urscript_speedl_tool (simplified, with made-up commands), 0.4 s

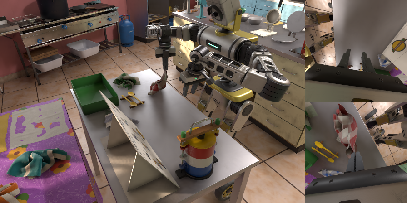R 54 572 1203, 1 100 -7, 100 0 9, 2. L 147 552 894, -12 97 23, -89 0 -45, 35. Base. Camera 757, -2 56 83, 100 4 0

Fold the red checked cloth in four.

right: speedl(in_tool([-0.108, -0.017, -0.155, -0.01, -0.20, -0.01]), a=5)
right: rq_move(253)
left: speedl(in_tool([0.000, 0.000, 0.000, 0.00, 0.00, 0.00]), a=5)
left: rq_move(175)
set_base([0.000, 0.000, 0.000])
